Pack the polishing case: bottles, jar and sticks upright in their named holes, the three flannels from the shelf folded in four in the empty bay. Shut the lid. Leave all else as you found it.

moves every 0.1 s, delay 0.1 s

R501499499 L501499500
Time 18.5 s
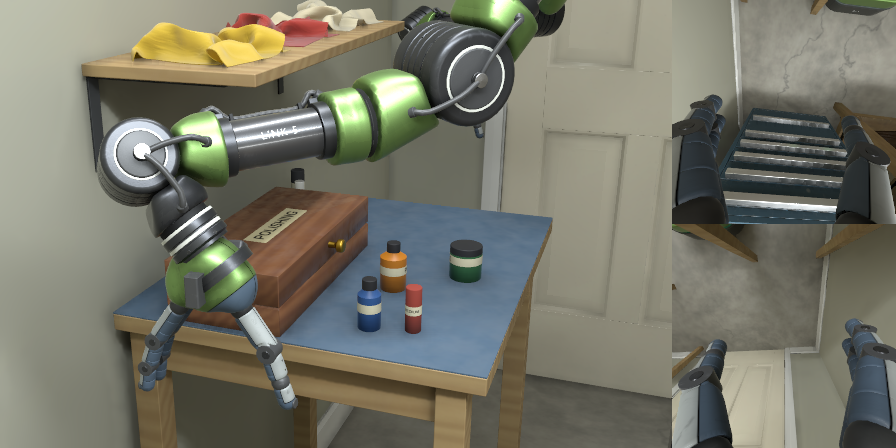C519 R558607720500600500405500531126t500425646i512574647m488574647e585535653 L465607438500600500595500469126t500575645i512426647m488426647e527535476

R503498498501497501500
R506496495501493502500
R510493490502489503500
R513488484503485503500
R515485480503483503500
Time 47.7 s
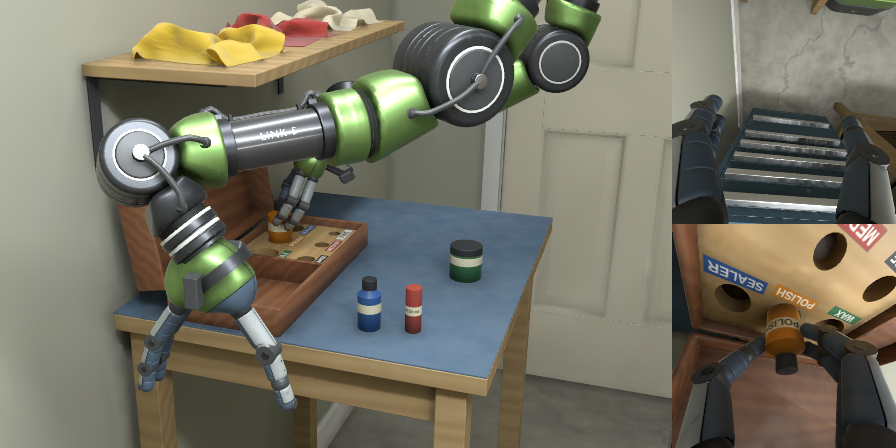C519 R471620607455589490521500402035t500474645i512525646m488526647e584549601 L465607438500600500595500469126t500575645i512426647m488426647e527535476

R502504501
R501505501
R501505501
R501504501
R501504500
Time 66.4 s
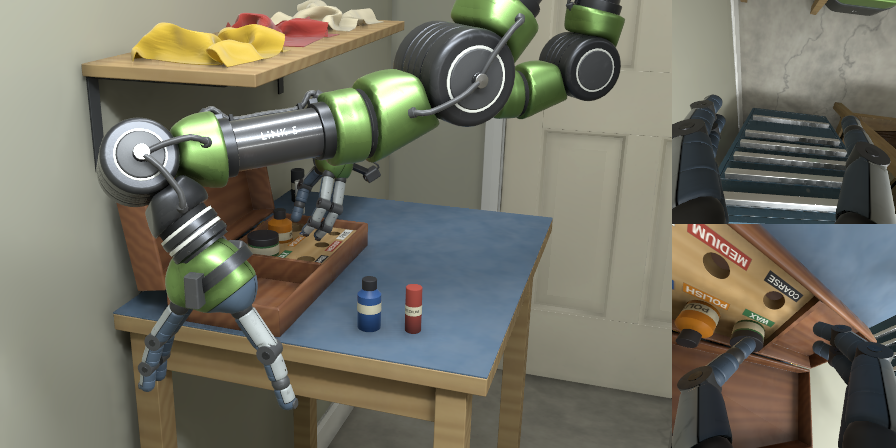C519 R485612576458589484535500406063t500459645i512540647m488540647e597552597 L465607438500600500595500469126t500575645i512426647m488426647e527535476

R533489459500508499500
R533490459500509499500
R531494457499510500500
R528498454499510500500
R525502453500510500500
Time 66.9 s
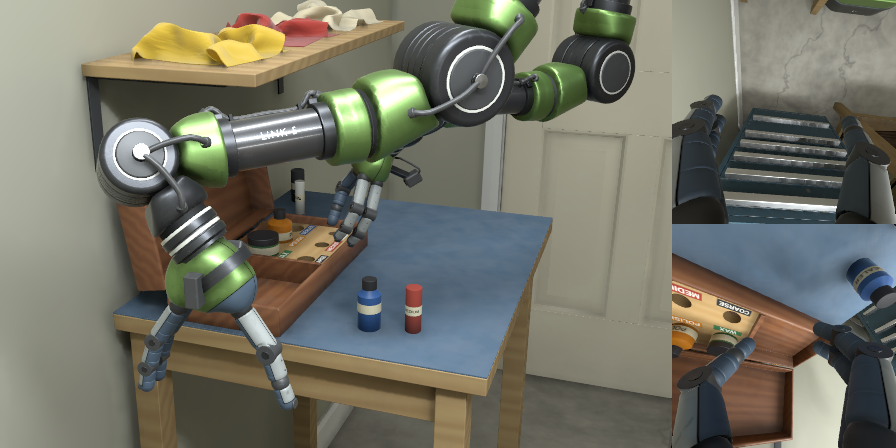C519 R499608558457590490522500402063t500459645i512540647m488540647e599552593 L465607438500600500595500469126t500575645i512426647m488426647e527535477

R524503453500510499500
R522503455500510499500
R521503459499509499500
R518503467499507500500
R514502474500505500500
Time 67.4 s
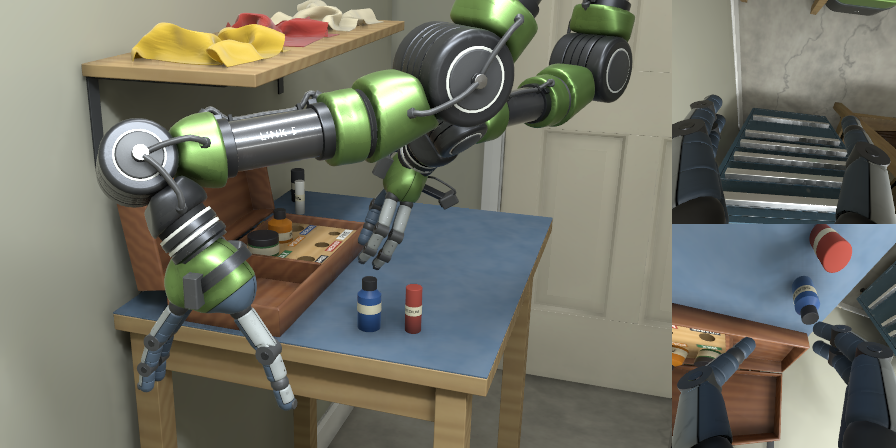C519 R509609538456590497507500400063t500459645i512540647m488540647e595550583 L465607438500600500595500469126t500575645i512426647m488426647e527535477

R509501485500503500500
hold
hold
R501499500
hold
hold
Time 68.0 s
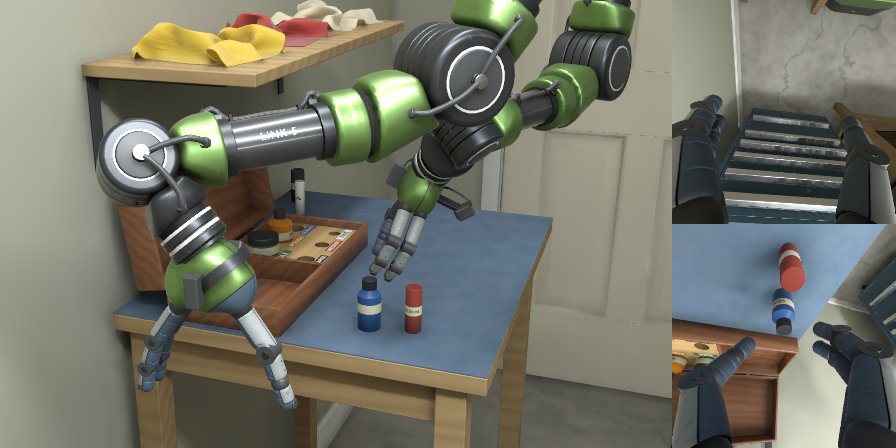C519 R512610533456590498504500400063t500459645i512540647m488540647e594549581 L465607438500600500595500469126t500575645i512426647m488426647e527535477

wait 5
R500506501t500505500i500495500m500495500
R499513501
R497520501t500505500i500495500m500495500
R496525501t500504500
R495526501t500501500
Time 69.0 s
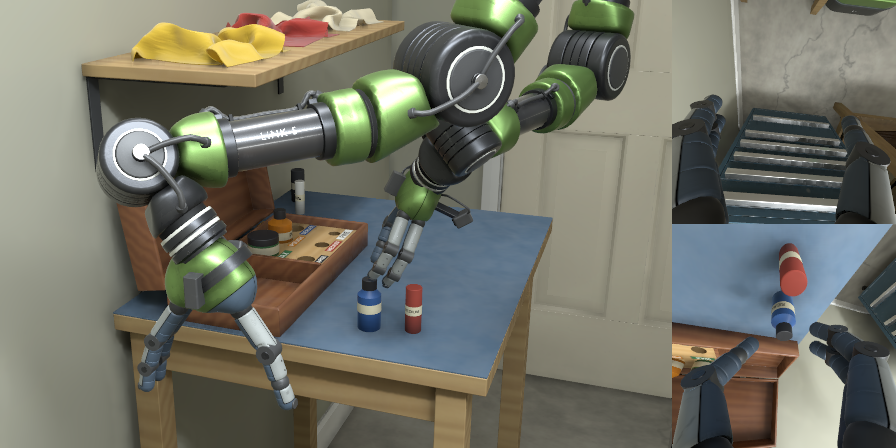C519 R510615533456590498504500400054t500464645i512535647m488535647e593548579 L465607438500600500595500469126t500575645i512426647m488426647e527535477

R496525501
R497521501
R498516501
R499509501
hold
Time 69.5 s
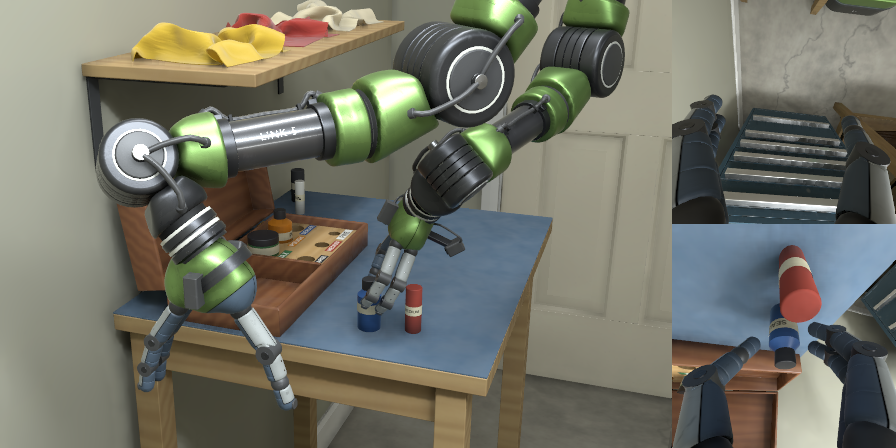C519 R508625533456590498504500400053t500465645i512534647m488534647e590547577 L465607438500600500595500469126t500575645i512426647m488426647e527535477

R501501501
hold
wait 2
Rt500505500i500495500m500495500
hold
Ri500495500m500495500
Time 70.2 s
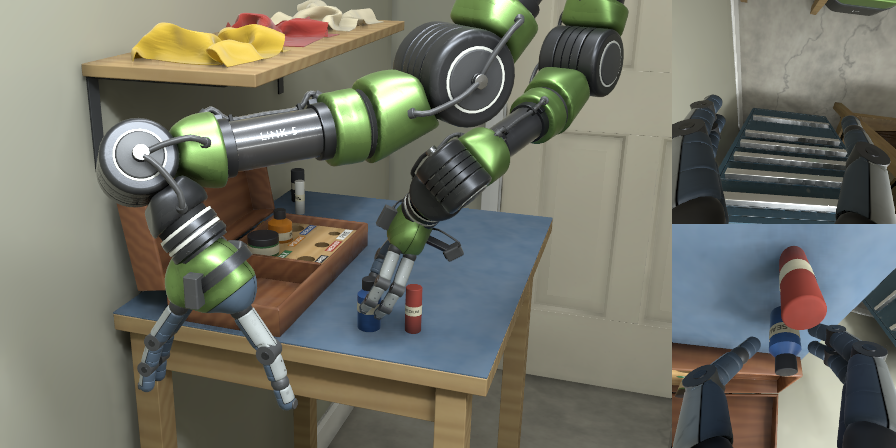C519 R508625533456590498504500400048t500467645i512532647m488532647e590547576 L465607438500600500595500469126t500575645i512426647m488426647e527535477

Rt500504500i500495500m500495500
Rt500504500i500495500m500495500
Rt500504500i500495500m500495500
Rt500504500i500495500m500495500
Rt500504500i500495500m500495500
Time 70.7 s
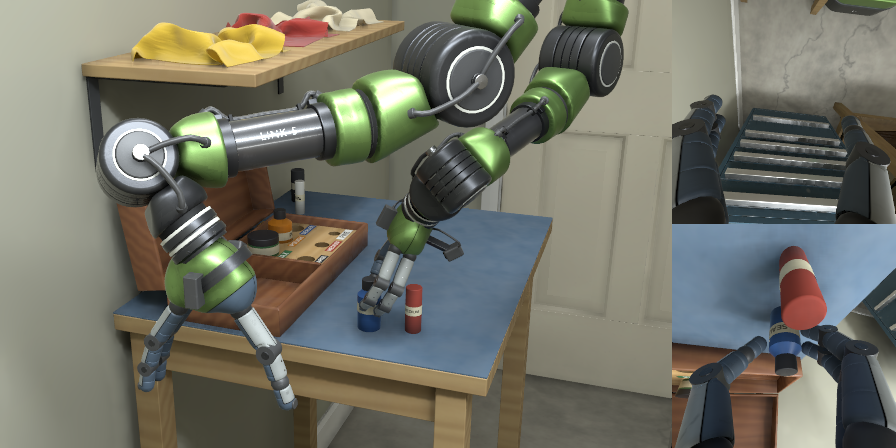C519 R508625533456590498504500400035t500473645i512525647m488525647e590547577 L465607438500600500595500469126t500575645i512426647m488426647e527535477

Rt500504500i500495500m500495500
Rt500501501i500495500m500499500
Ri500499500m500498500
Rt500506498i500496498m500495498
Rt500511496i500493497m500491497
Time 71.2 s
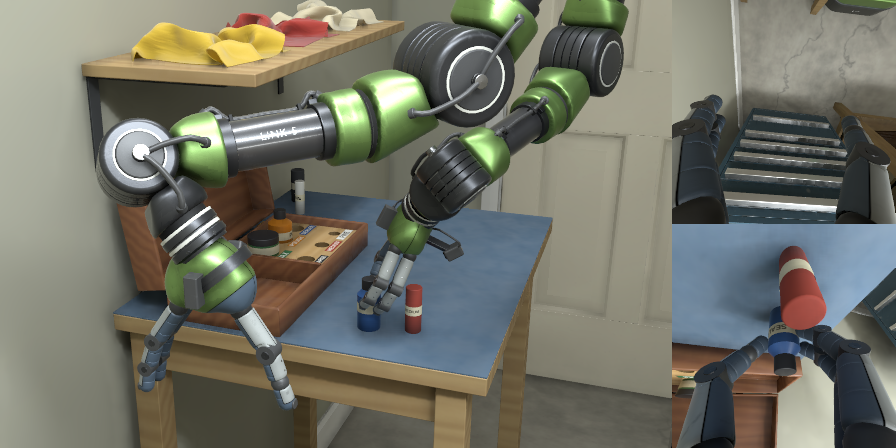C519 R508625533456590498504500400030t500475646i512521647m488522647e590547576 L465607438500600500595500469126t500575645i512426647m488426647e527535477

Rt500514495i500491497m500489497
Rt500512496i500491497
Rt500512496i500490497m500489497
hold
hold
R500489503
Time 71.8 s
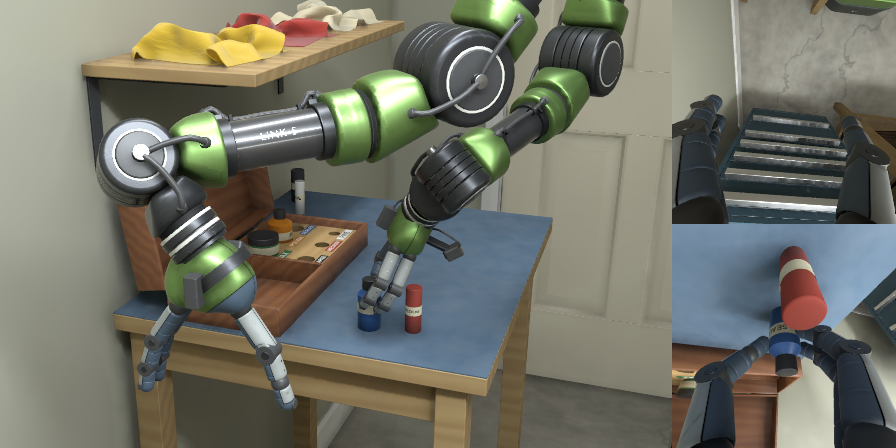C519 R508625533456590498504500400027t500477645i512520646m488522647e590547576 L465607438500600500595500469126t500575645i512426647m488426647e527535477

R498478507
R497467513
R497462519500499500500
R498468530500496500500
R499478541500494500500
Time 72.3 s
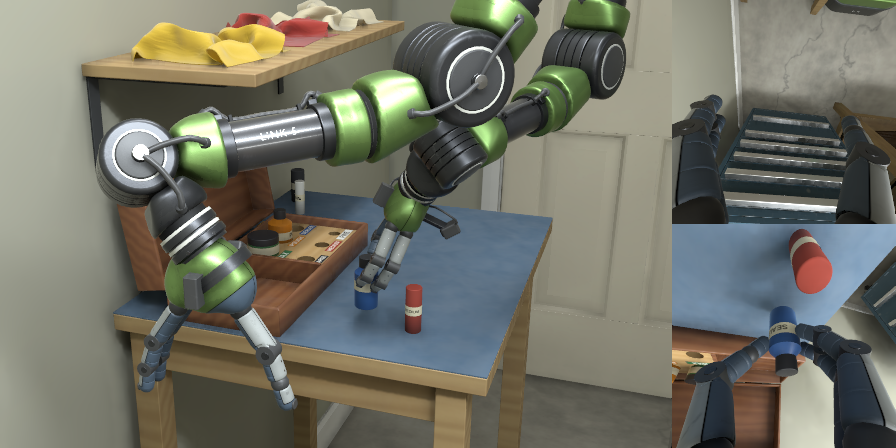C519 R507614538456590498505500400027t500477645i512520646m488522647e594550583 L465607438500600500595500469126t500575645i512426647m488426647e527535477

R500488548500492500500
R501492551500492501500
R501494552500491501500
R501494552500491501500
R501494551501491500500
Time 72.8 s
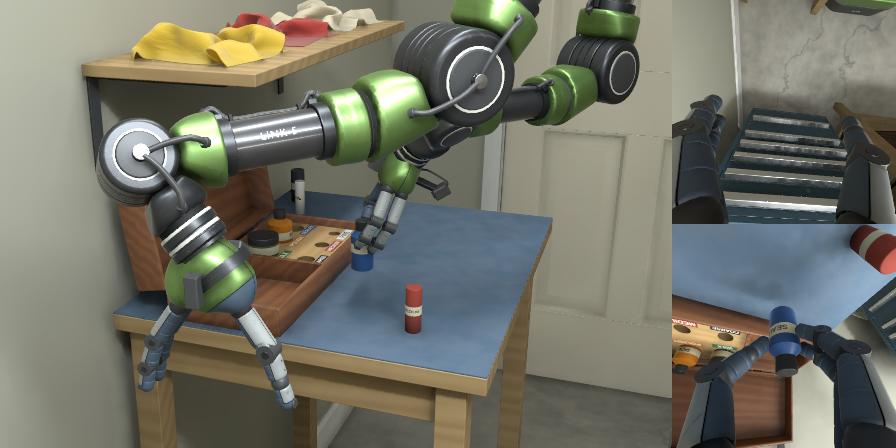C519 R506610558457590492517499401027t500477645i512520646m488522647e605554597 L465607438500600500595500469126t500575645i512426647m488426647e527535477

R500495551501492500500
R497497551501492501500
R495499551500492501500
R493500551500492501500
R492501551500492501500
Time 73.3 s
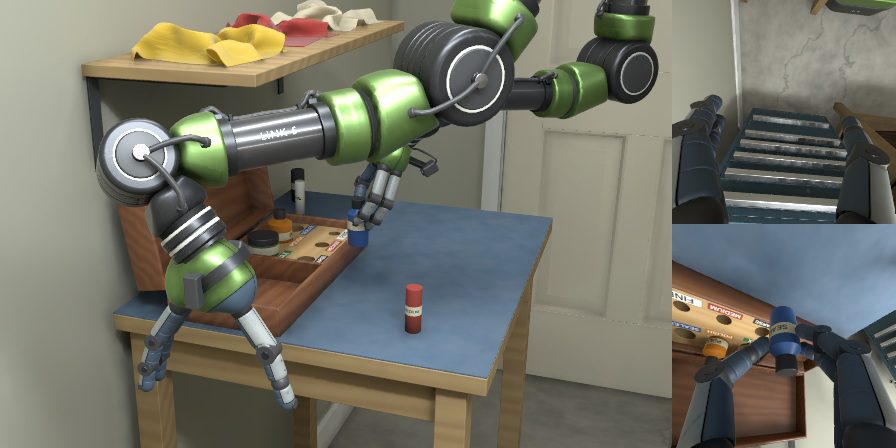C519 R504608580458590487529500404027t500477645i512520646m488522647e614554603 L465607438500600500595500469126t500575645i512426647m488426647e527535476

R491501551500493501500
R491502550500493501500
R490502550501493500500
R490502550501493500500
R484502548501494501500
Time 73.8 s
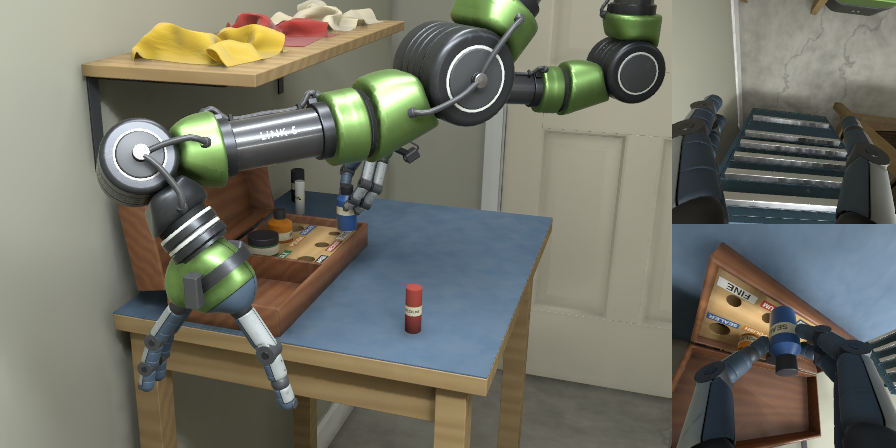C519 R500610602460590482540499408027t500477645i512520646m488522647e615554604 L465607438500600500595500469126t500575645i512426647m488426647e527535476

R478504544500495501500
R470506537
R464507530
R462507522
R463507517
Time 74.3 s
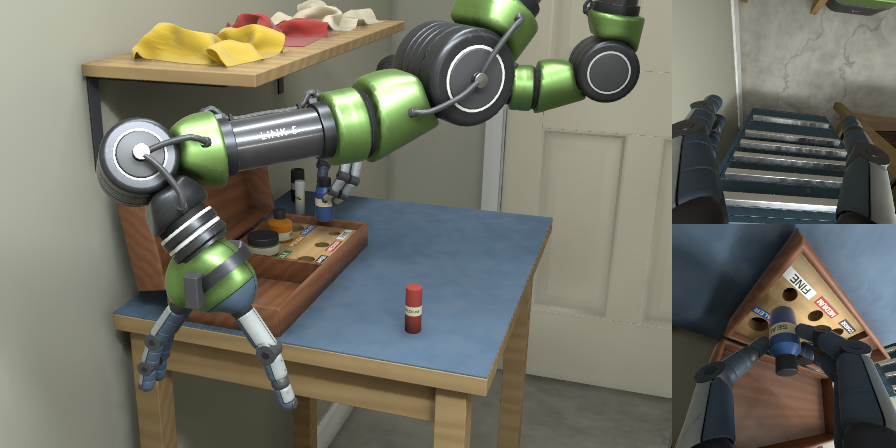C519 R487612618461590479546499411027t500477645i512520646m488522647e601553605 L465607438500600500595500469126t500575645i512426647m488426647e527535476

R471509511
R480510508
R490507504
hold
hold
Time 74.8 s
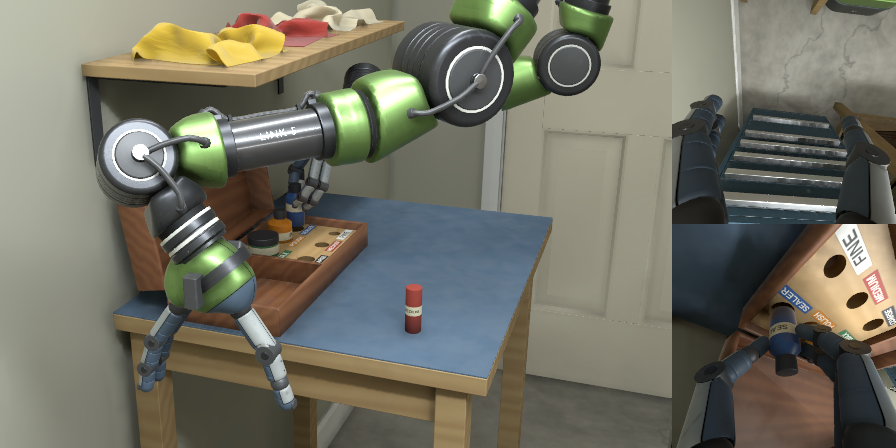C519 R477616622461590480545500411027t500477645i512520646m488522647e591551607 L465607438500600500595500469126t500575645i512426647m488426647e527535476

hold
hold
hold
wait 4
R501501501
R501502500
